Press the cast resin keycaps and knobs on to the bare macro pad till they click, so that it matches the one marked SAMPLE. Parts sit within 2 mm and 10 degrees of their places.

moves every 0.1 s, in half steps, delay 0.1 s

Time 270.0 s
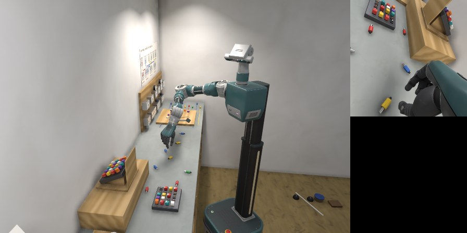C522 R490686587499600499442499419012t515528624i515565626m506544574r490540566l479539560e515626686

R498498611499516498500
R500500612500516500500
R498500613502516499500
R498500613502518499500
R498500611500518500500
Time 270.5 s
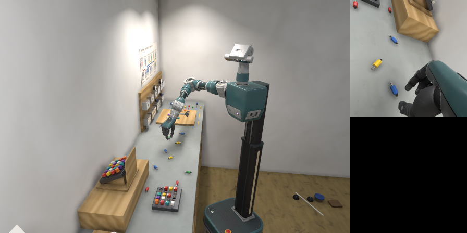C522 R489686617500600500430500428012t515528624i515565626m506544574r490540566l479539560e533618708

R499500610500516500500
R498500613502516499500
R498500613502518499500
R498500613500518500500
R500500612500516500500
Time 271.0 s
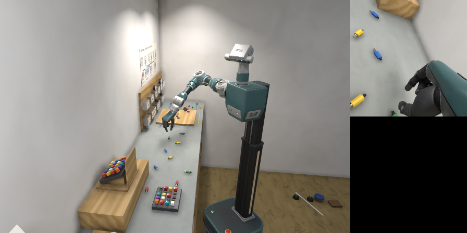C522 R488686647500600500420500440012t515528624i515565626m506544574r490540566l479539560e553607720

R500500612500516500500e563468518
R499500610500518500500e558474513
R498500611500518500500e553476510
R498502613501516498500
R498500611502516499500
